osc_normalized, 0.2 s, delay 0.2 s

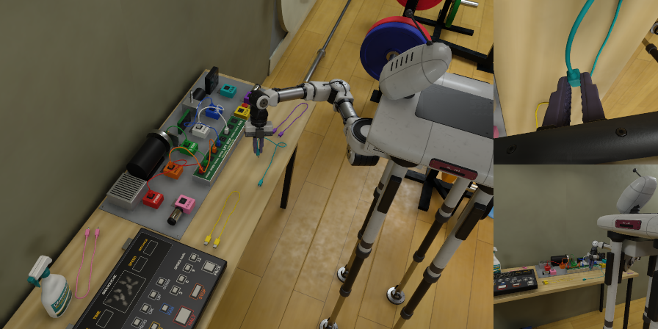R 647 -2 947, -14 26 -95, -88 -48 0, 13. Base. Camera 209 1309 2415, 23 -62 -75, -92 -39 4

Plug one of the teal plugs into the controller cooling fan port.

[0.123, -0.141, 0.037, -0.205, -0.222, 0.287, 1.00, 0.000, 0.000, 0.000]
